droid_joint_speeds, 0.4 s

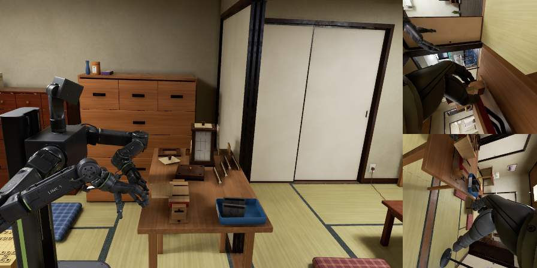R joints -35 78 58 122 84 -65 -37, 450 -419 960, 44 -37 -82, 65 76 0, 81, tips 13 -10 103, 18 89 104, 3 90 105, -11 90 102, -24 88 86. L joints 82 18 -92 123 25 -66 12, 454 -107 871, 76 1 -65, -4 100 -2, 31, tips 12 -17 105, 20 -61 105, 5 -61 105, -8 -34 55, -18 -33 50. Torso joints 576. Base. Camera 623 -1336 1492, 5 96 -27, 100 -4 4

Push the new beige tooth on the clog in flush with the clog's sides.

[0.00, 0.00, 0.00, 0.00, 0.00, 0.00, 0.00, 0.00, 0.000, 0.000, 0.000, 0.000, 0.000, 0.000, 0.000, 0.000, 0.000, 0.000, 0.000, 0.000, 0.000, 0.000, 0.000, -0.10, 0.03, -0.17, 0.01, -0.48, -0.01, 0.00, 0.60, 0.000, 0.000, 0.000, 0.000, 0.000, 0.000, 0.000, 0.000, 0.000, 0.000, 0.000, 0.000, 0.000, 0.000, 0.000, 0.000, 0.000, 0.000, 0.000]
